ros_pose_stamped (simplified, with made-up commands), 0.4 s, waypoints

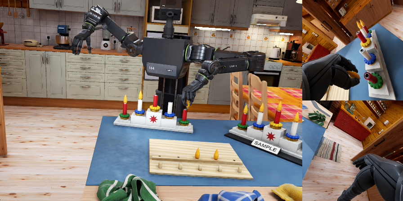R 493 -282 336, 0 0 -100, 100 0 0, 81, tips 13 -10 103, 18 89 104, 3 90 105, -11 90 102, -24 88 86. L 406 267 143, 1 1 -100, -76 65 0, 10, tips 13 -28 104, 20 -51 106, 5 -51 105, -8 -35 47, -18 -35 43. Base. Camera 1595 601 480, -88 -39 -26, -42 90 7
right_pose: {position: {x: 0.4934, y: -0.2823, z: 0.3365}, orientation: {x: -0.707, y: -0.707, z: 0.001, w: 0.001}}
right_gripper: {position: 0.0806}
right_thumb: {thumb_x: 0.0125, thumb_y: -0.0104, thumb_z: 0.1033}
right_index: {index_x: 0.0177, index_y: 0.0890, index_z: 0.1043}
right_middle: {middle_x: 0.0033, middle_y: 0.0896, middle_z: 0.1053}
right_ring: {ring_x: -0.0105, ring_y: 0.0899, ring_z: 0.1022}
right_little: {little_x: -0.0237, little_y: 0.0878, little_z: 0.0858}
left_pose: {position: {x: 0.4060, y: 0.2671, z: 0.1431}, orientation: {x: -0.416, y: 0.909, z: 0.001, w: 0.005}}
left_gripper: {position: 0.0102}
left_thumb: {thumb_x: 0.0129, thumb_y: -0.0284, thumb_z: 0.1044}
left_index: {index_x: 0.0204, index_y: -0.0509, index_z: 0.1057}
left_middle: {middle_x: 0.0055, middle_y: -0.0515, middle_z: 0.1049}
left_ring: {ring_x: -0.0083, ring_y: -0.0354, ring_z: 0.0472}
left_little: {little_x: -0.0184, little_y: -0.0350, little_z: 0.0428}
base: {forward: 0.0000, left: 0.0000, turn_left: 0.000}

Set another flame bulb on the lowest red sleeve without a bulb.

right_pose: {position: {x: 0.4935, y: -0.2820, z: 0.3365}, orientation: {x: -0.707, y: -0.707, z: 0.001, w: 0.000}}
left_pose: {position: {x: 0.3916, y: 0.2510, z: 0.1423}, orientation: {x: -0.401, y: 0.916, z: -0.001, w: 0.002}}
left_gripper: {position: 0.0000}
left_thumb: {thumb_x: 0.0137, thumb_y: -0.0428, thumb_z: 0.0996}
left_index: {index_x: 0.0188, index_y: -0.0431, index_z: 0.1032}
left_middle: {middle_x: 0.0052, middle_y: -0.0446, middle_z: 0.1021}
left_ring: {ring_x: -0.0084, ring_y: -0.0347, ring_z: 0.0477}
left_little: {little_x: -0.0181, little_y: -0.0350, little_z: 0.0427}
